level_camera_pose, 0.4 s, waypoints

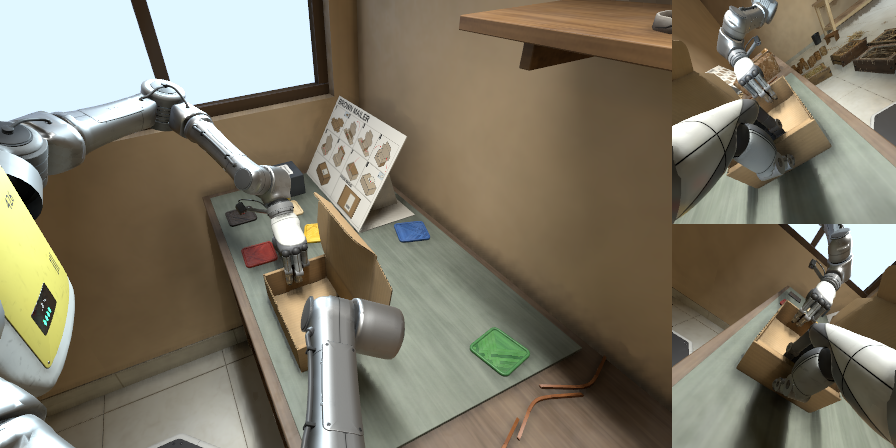R -49 639 492, -9 99 13, -42 -15 89, 5, tips 17 39 134, 25 60 135, 7 60 134, -11 47 60. L -144 638 696, 4 99 -16, -42 16 89, 5, tips 17 -39 133, 26 -59 135, 7 -60 135, -11 -45 63. Base. Camera 690, -3 58 82, 100 6 0
R488660373491599513458485589005t500500500i500500500m500500500r500500500 L464659424504599484458516589005t500500500i500500500m500500500r500500500 B500500500

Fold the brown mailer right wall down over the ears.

R488660373491599513458485590007t500499500i500501500m500501500r500499501 L464660424504599484458516589006t500501500i500499500m500499500r500500499
